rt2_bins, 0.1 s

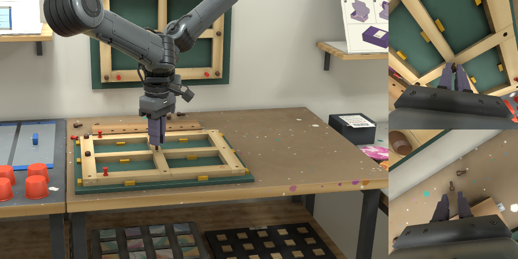R 364 -195 50, 35 -27 -90, -61 -79 0, 23. L 79 -23 64, 0 0 -100, -50 87 0, 13. Base. Camera -1243 595 608, 83 -46 -33, -48 -88 2

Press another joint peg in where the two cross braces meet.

0 128 128 128 128 128 129 191 128 128 125 128 128 128 254 128 128 128
